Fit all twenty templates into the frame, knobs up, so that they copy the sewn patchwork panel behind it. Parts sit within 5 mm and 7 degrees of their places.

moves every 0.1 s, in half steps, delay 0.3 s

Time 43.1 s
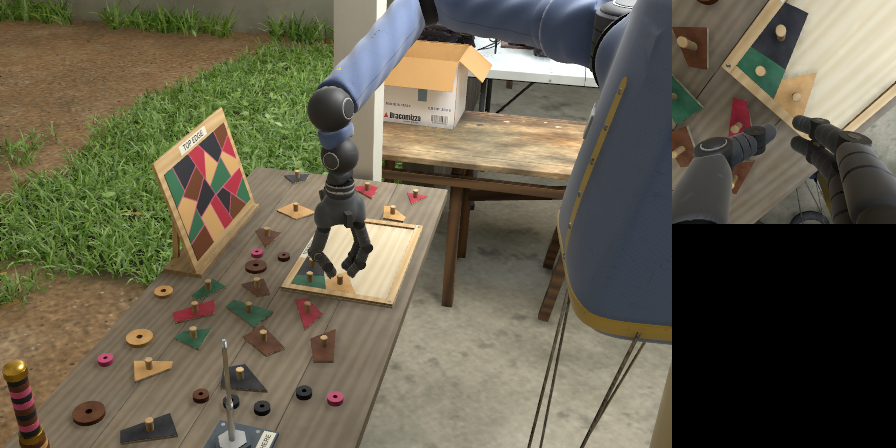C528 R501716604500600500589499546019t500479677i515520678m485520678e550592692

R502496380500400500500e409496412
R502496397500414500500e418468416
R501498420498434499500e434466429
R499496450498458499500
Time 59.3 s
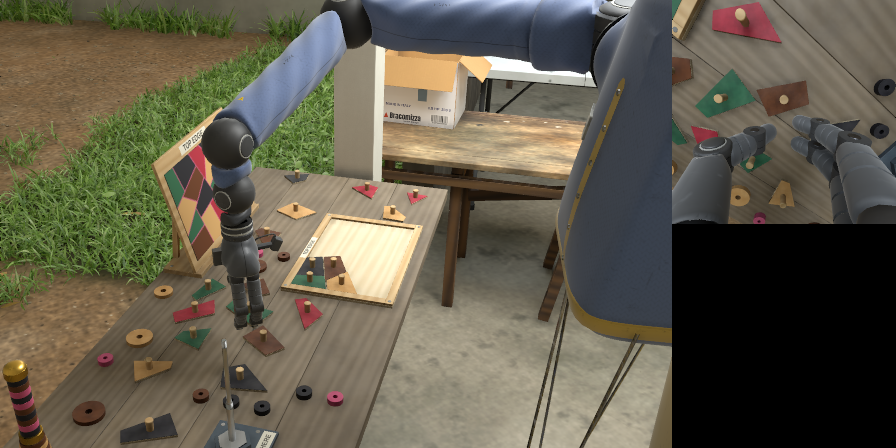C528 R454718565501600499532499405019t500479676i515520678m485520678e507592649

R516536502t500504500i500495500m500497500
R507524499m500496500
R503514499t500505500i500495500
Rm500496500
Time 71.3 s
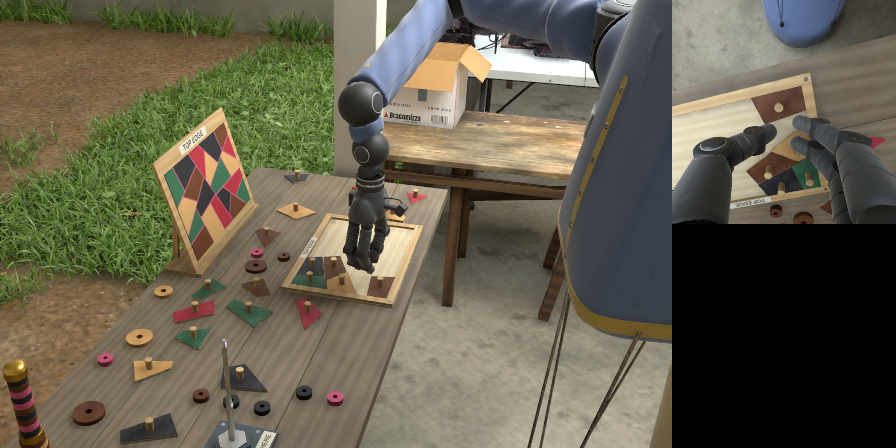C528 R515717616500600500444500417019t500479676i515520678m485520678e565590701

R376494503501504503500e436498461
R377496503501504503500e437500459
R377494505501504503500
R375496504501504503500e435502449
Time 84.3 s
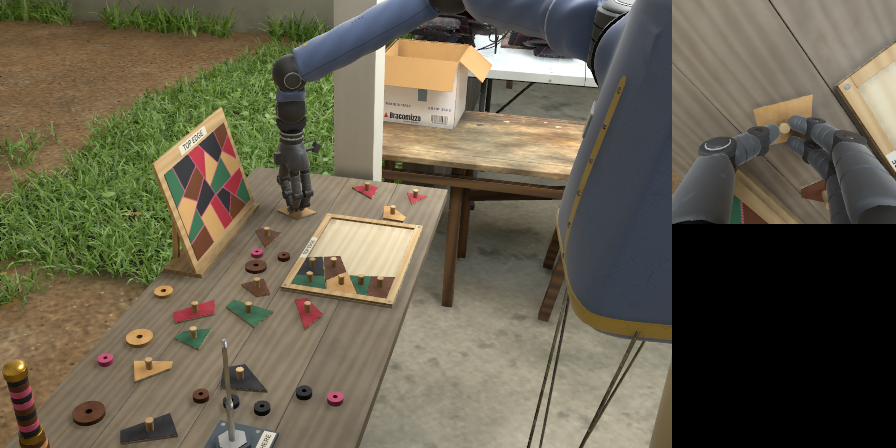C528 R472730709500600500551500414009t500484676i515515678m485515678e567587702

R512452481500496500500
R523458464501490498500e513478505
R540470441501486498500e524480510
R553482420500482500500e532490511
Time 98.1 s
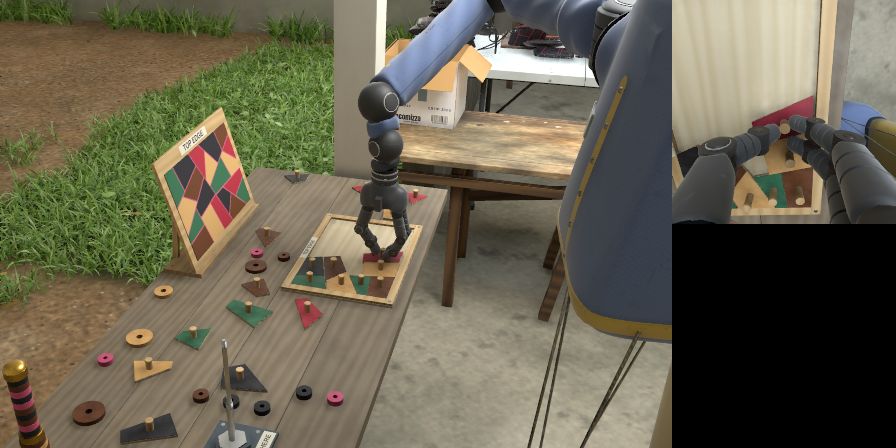C528 R527727645500600500593500463008t500484676i515515678m485514678e594589711

R503500497t500501500
Ri500499500
R501500498t500499500i500501500m500501500
Rt500498500i500503500m500503500
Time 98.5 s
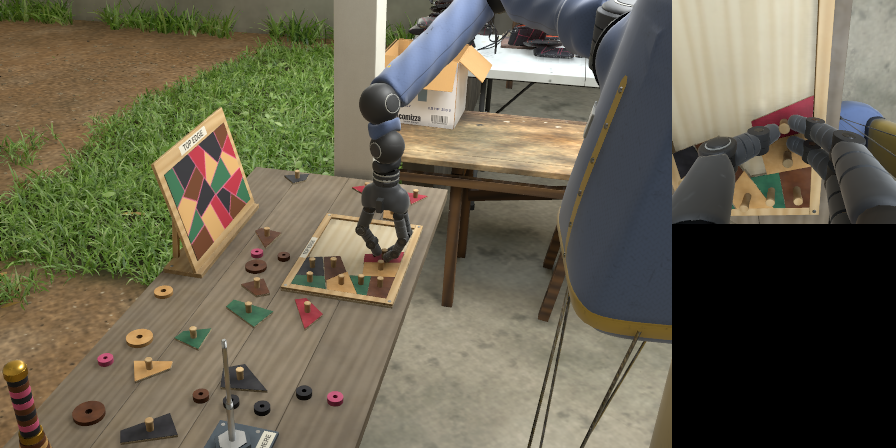C528 R528728644500600500593501463008t500484676i515514678m485514678e593590711

Rt500496500i500504500m500504500
Ri500505500m500504500
hold
Rt500499500m500502500
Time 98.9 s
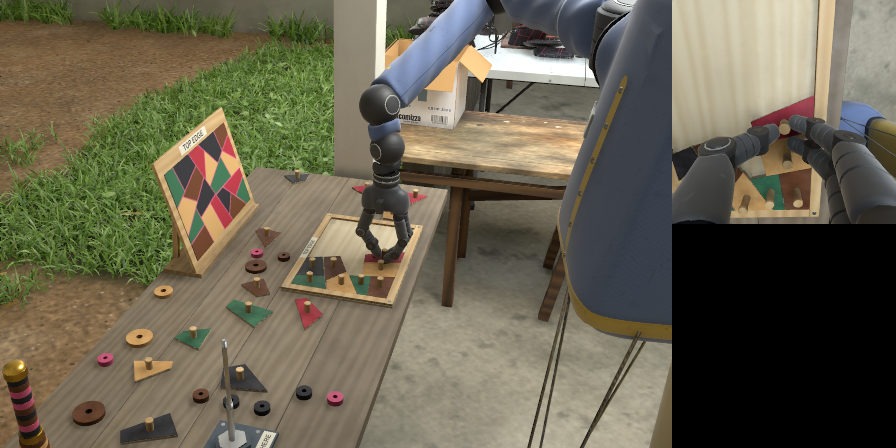C528 R528728644500600500593500463010t500483676i515516678m485515678e593590711

Rt500499500
hold
R502498496
hold
hold
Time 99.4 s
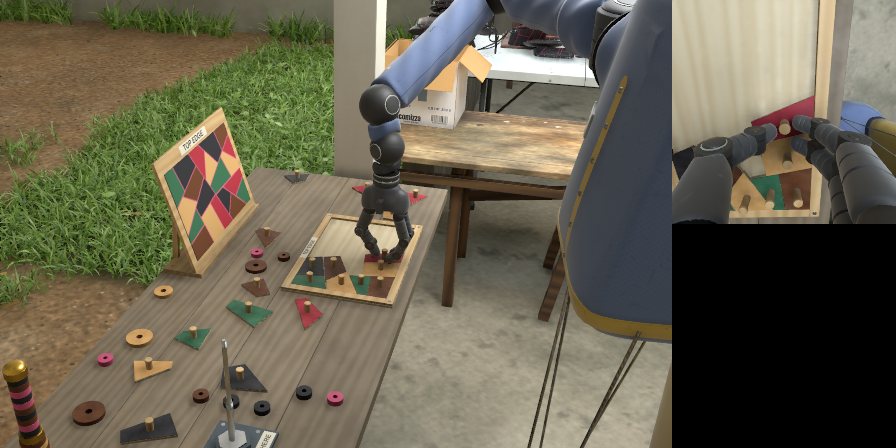C528 R528728644500600500593500463019t500479677i515520678m485520678e593590711

hold
hold
R503498499
hold
R503496499
R503496499
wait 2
R501488498
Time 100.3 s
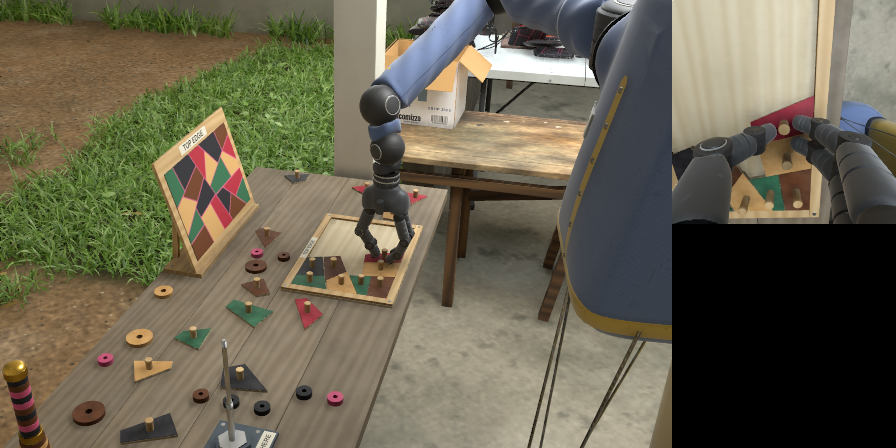C528 R528729644500600500593500463019t500479677i515520678m485520678e594590711

R501478498
R501464498500502500500
R499456497
R486454503500506500500
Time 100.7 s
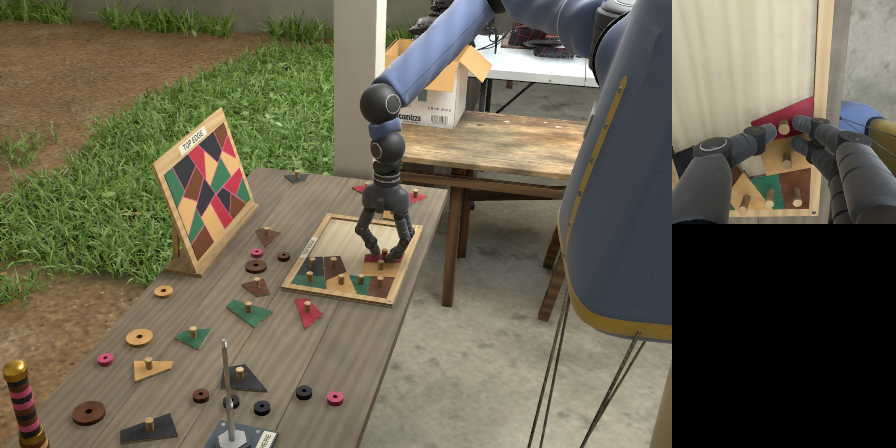C528 R528727644499600500593501463019t500479677i515520678m485520678e594590711

R470460509500514500500
R444474520501526498500e472486495
R421486530501536498500e454486492
R398492538500544500500e443490485
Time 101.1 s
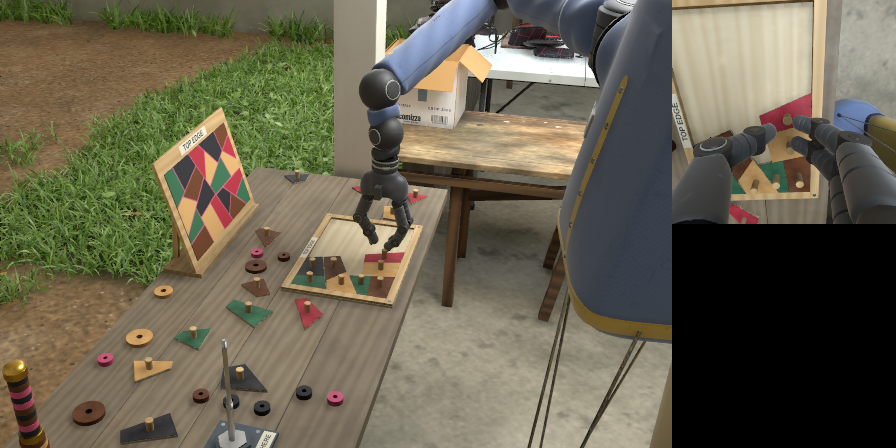C528 R526719645499600500592501460019t500479677i515520678m485520678e596587712

R391494544502548501500e440498484
R386494546502550501500e433500479
R387496544502552501500e430504475
R387496544501552503500e432504476
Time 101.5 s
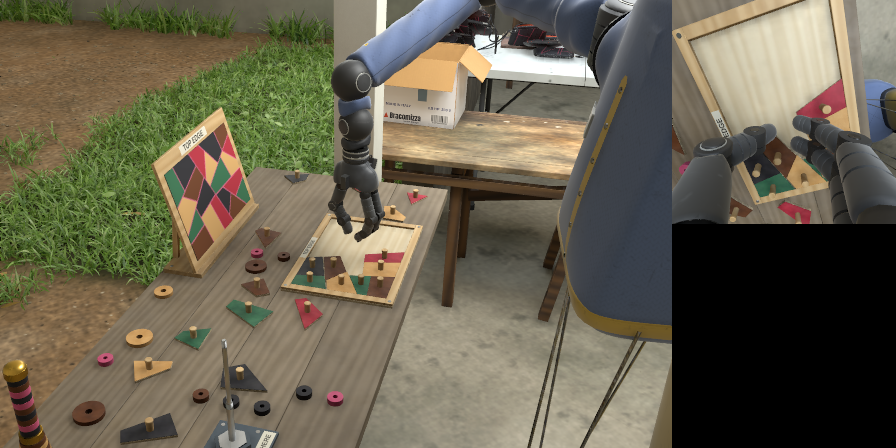C528 R508717652500600500577500437019t500479677i515520678m485520678e588585710

R387494544501552503500e429504473
R386494546502552501500
R387494544502550501500
R387496542503550503500
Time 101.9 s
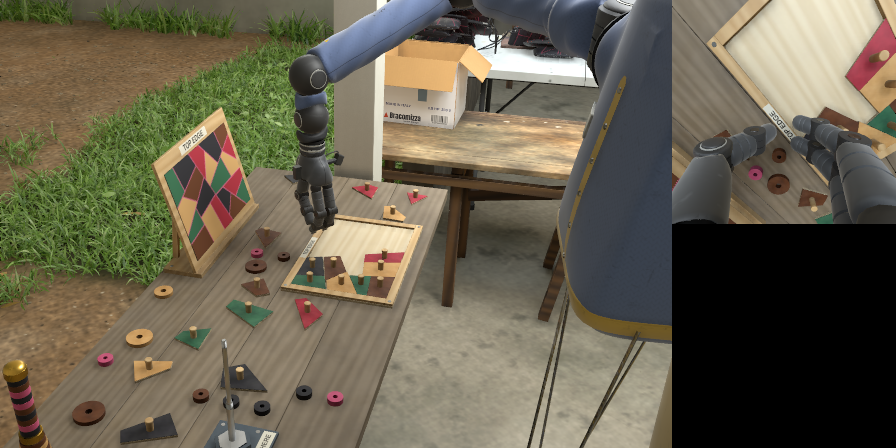C528 R484717662501600499549499413019t500479677i515520678m485520678e573585705

R396496541503548503500e426514459
R413494533503538503500
R435494525504528502500
R462494514502518501500
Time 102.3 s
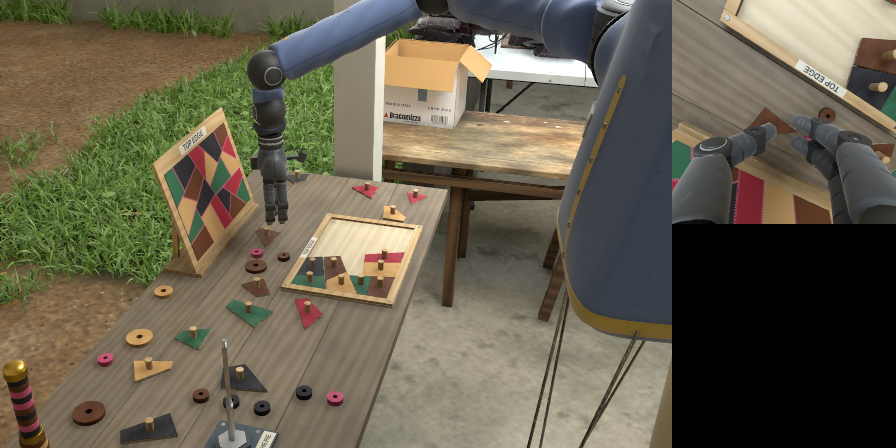C528 R460717671501600499513499401019t500479677i515520678m485520678e557587697

R482496506501510503500
hold
hold
hold
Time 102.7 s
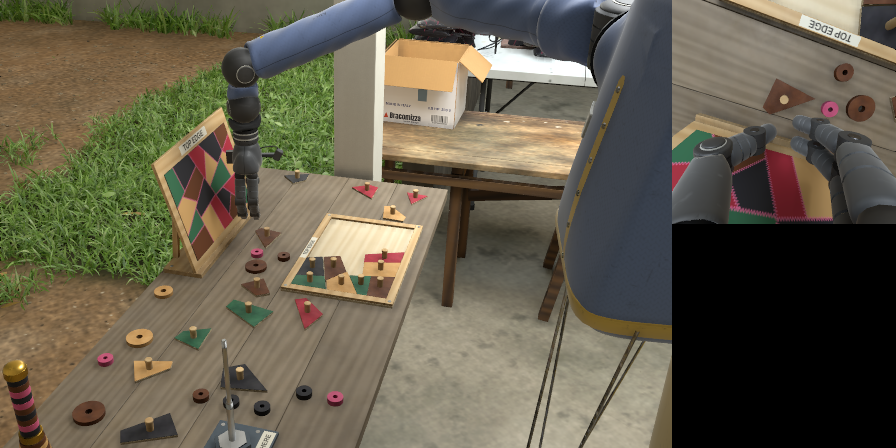C528 R447717677501600500495500400019t500479677i515520678m485520678e546588690

R501496498
R503498499
R512506496
R525518497
R534532497
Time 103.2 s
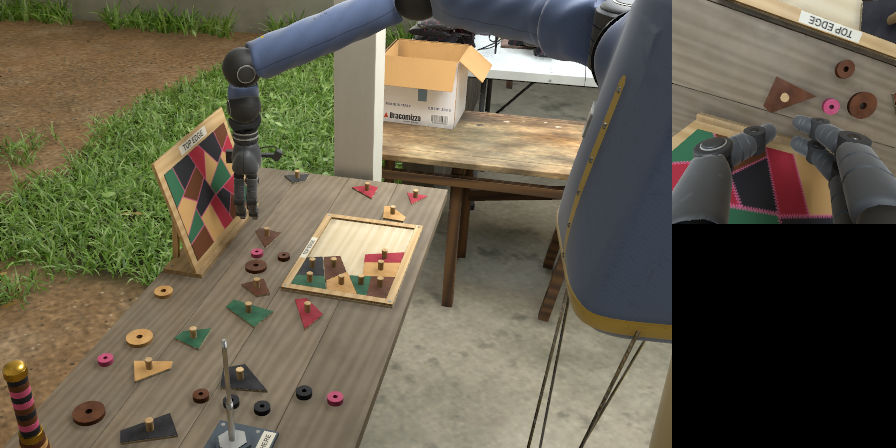C528 R447717677500600500494500400019t500479677i515520678m485520678e546588690

R536542497
R528544496
R519536497t500504500i500495500m500496500
R508522497t500505500i500494500
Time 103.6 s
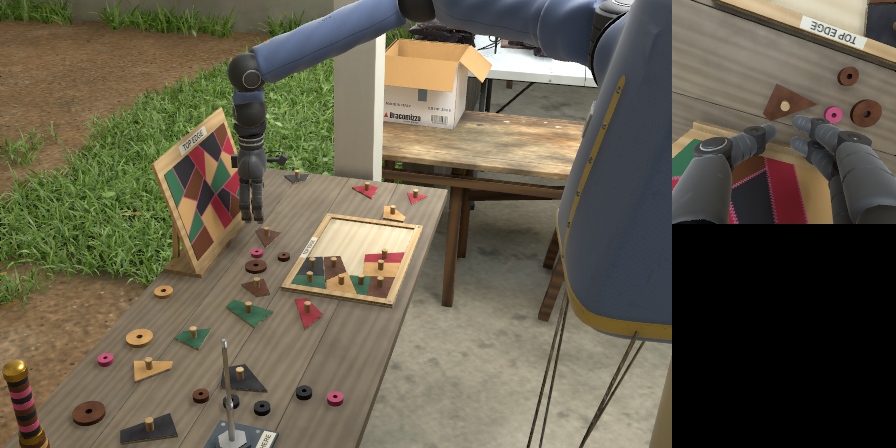C528 R451721677500600500494500400019t500479677i515520678m485520678e549590692

R505512498t500505500i500494500m500496500
Rt500501500i500498499m500499500
Rt500501499i500498499m500499500
Rt500502499i500498499m500499500
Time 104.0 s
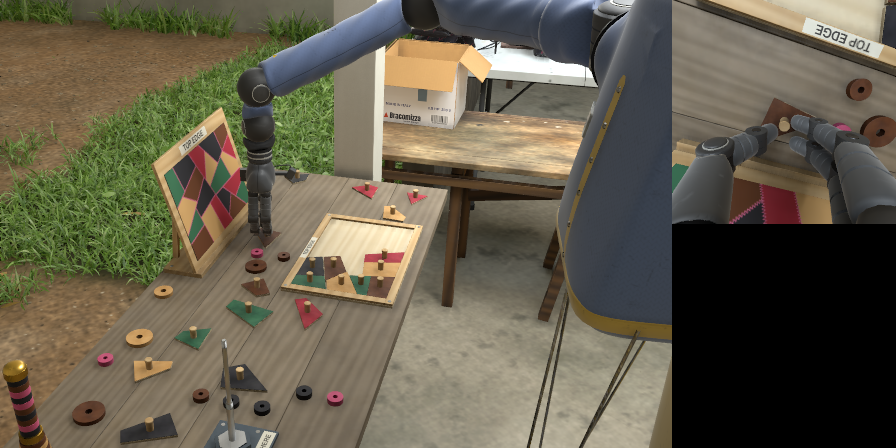C528 R455729676500600500494500400013t500482677i515517678m485517678e551594693

hold
hold
R502486496e489492495
R502476496e494486498
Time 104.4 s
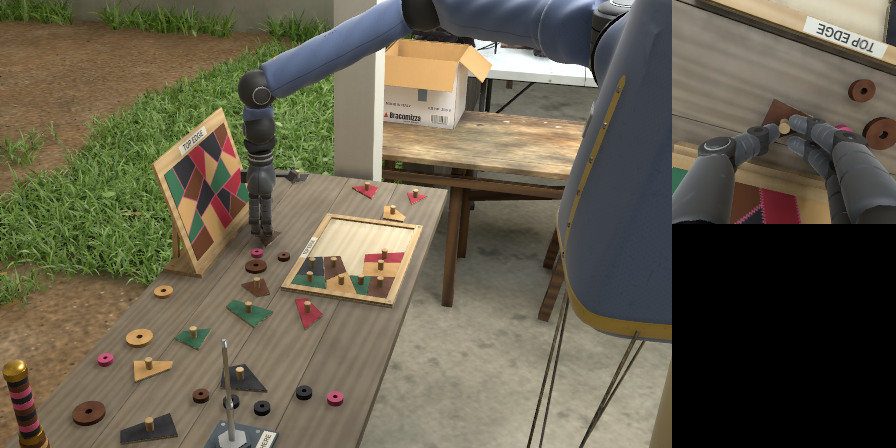C528 R455730677500600500494500400010t500483676i515515678m485516678e551595693

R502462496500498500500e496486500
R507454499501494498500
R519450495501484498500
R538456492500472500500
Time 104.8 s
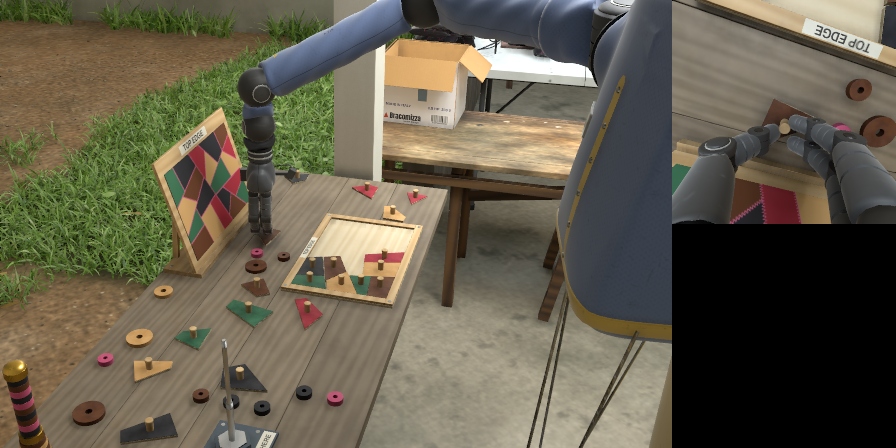C528 R455728676500600500494500400009t500484676i515515678m485515678e551593693

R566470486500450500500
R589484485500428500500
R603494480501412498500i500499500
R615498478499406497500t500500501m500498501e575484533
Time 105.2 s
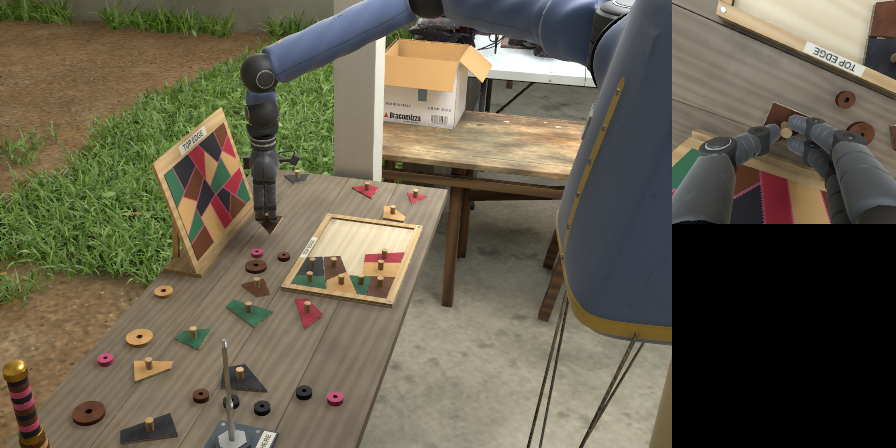C528 R459719676500600500505500400008t500485676i515514678m485515678e556588696

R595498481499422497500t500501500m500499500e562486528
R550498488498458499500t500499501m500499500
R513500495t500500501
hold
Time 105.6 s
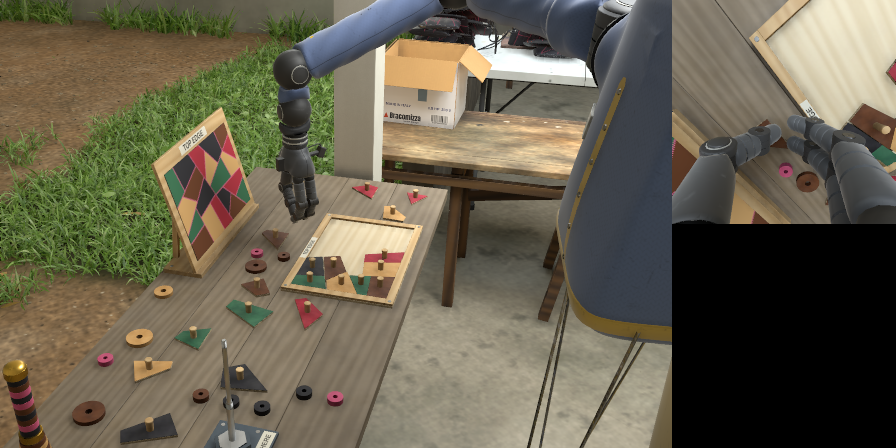C528 R479717672500600501560501420007t500485676i515513678m485515678e571584704

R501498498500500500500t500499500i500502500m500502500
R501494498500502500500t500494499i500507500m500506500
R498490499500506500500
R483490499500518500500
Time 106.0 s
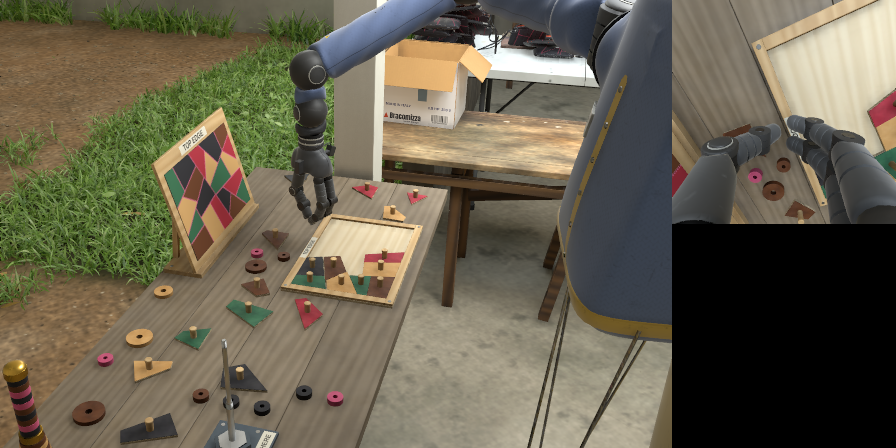C528 R485718671500600500574500433006t500485677i515513678m485514678e576583706

R466494503502534501500t500498500
R445498508502554501500
R427498513500570500500
R418496514500578500500e435512469
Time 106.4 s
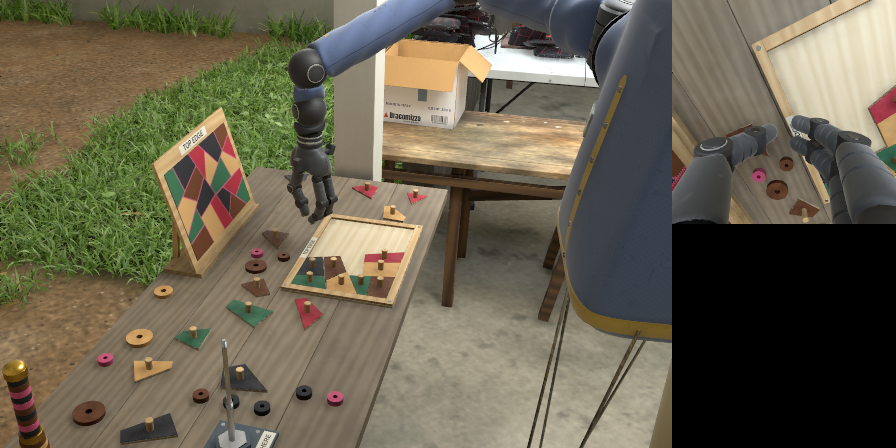C528 R484717672500600500570500429017t500479676i515519678m485519678e575583705

R418494514502582501500e434512466
R430494512502572501500e441516469
R447496508501556503500e455518477
R465494505501536503500
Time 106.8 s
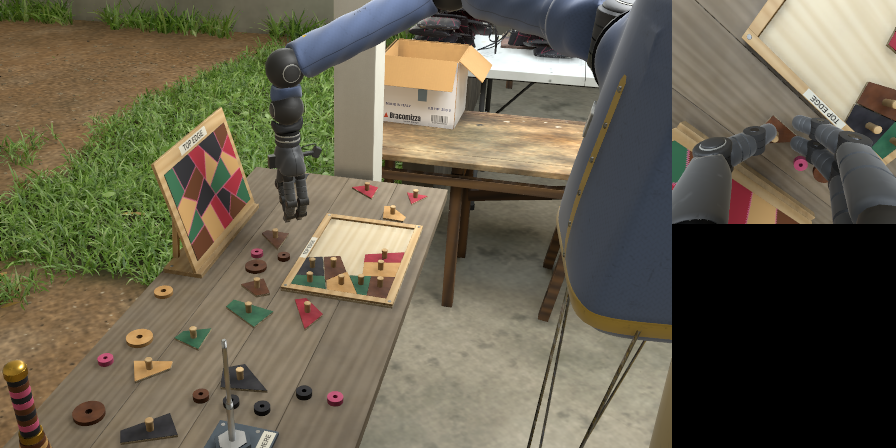C528 R470717674500600500531500405019t500479676i515520678m485520678e564585701

R482496501502518501500
R494496500502508501500
hold
hold
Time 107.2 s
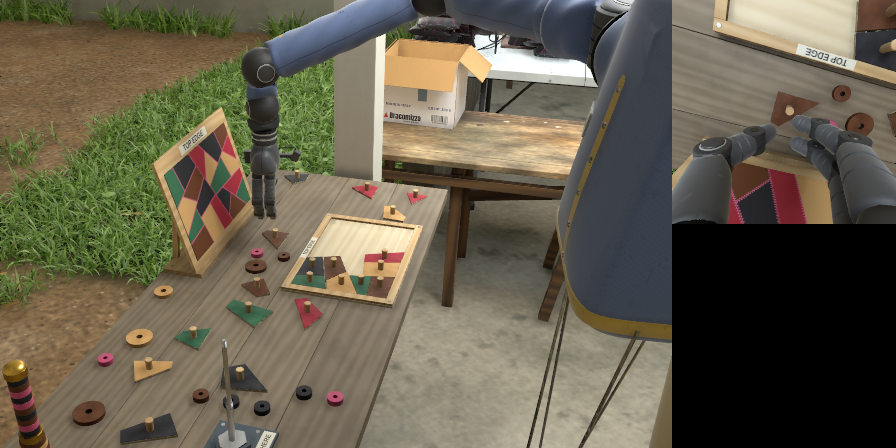C528 R458717677500600500489500401019t500479676i515520678m485520678e555587696

R503496497
hold
R503500497
R509508495500504500500
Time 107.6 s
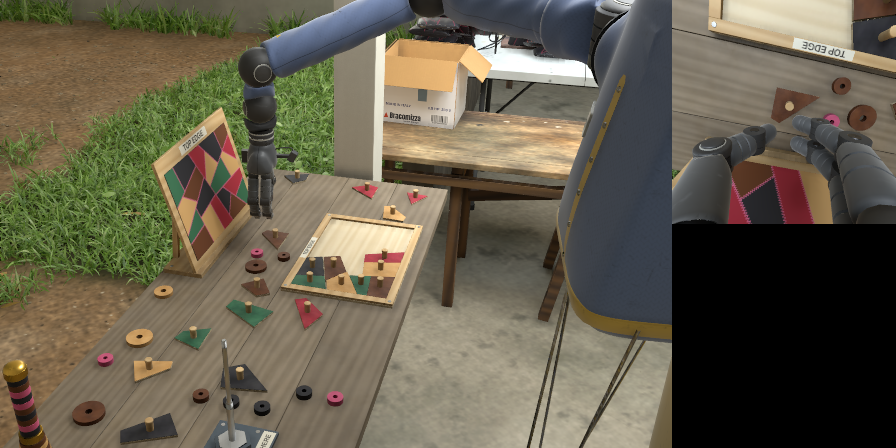C528 R456717677500600501485501401019t500479676i515520678m485520678e554588695

R515520491500510500500
R520534489500514500500
R520544489500512500500
R515544491500510500500
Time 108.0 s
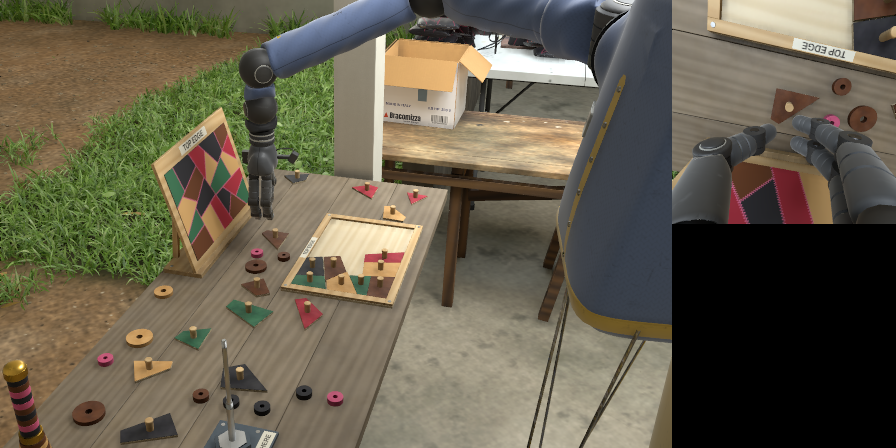C528 R457718677500600501484501401019t500479676i515520678m485520678e554588695

R507534494t500504500i500496500m500495500
R504520495
R503508497t500504500i500496500m500495500
Rt500500501i500501500m500499500
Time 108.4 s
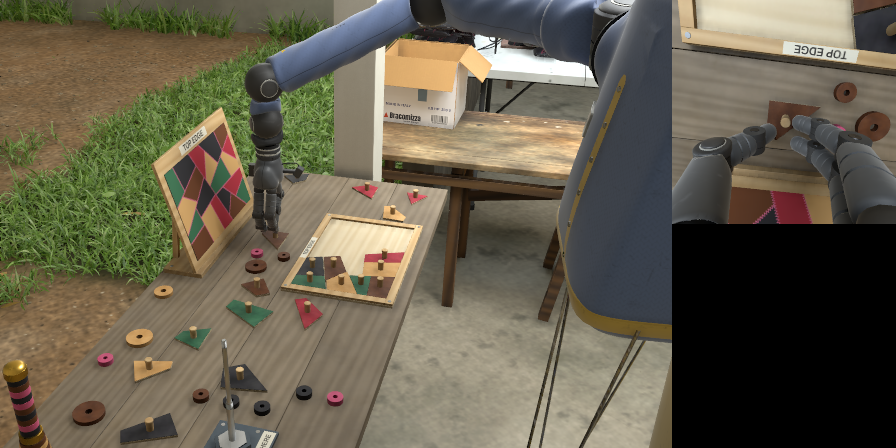C528 R460727675500600501476501403019t500479676i515520678m485520678e555593696

R503498499t500501500i500499500m500498500
Ri500501500m500499500
Rt500502499i500498500m500498499
hold
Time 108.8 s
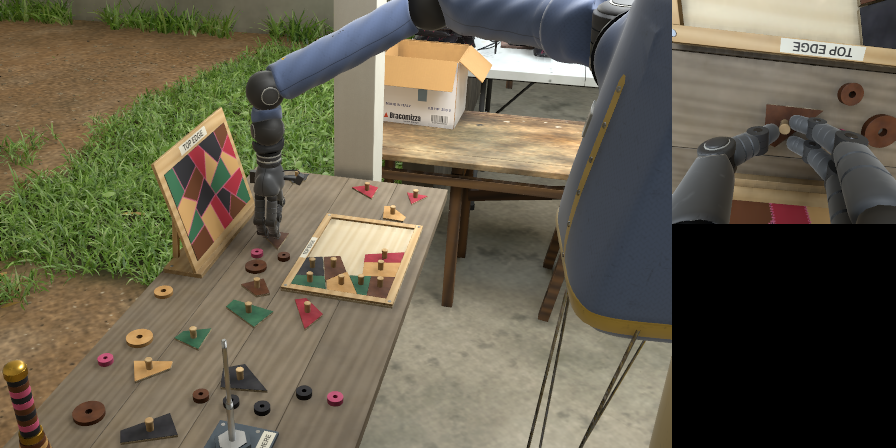C528 R461730675500600501475501403011t500482677i515516678m485515678e555595695

hold
hold
Rt500501500
hold
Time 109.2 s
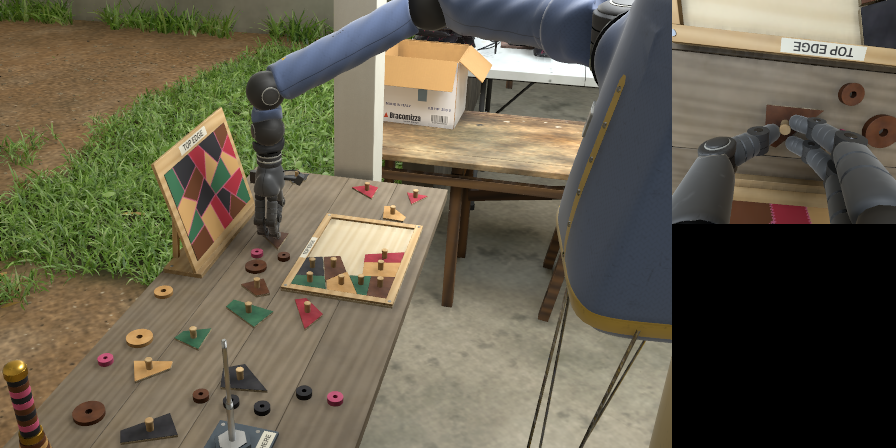C528 R461730675500600501475501403008t500483676i515516678m485513677e555595695

hold
R502486496
R502474496
R503460497
R508450497500496500500e508478506
R525450493500480500500e519474512
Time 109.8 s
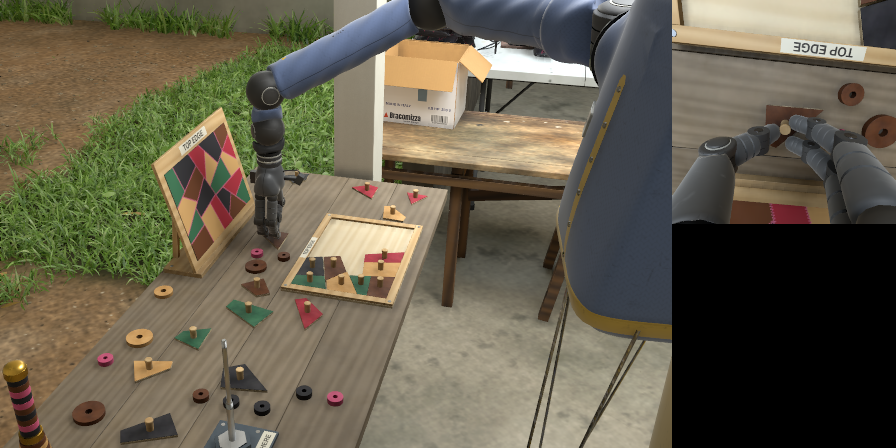C528 R461730675500600501475501403008t500484676i515516678m485513677e555595695

R545456491500462500500e537472520
R575472486500440500500
R596486481500420500500
R614498480501406498500
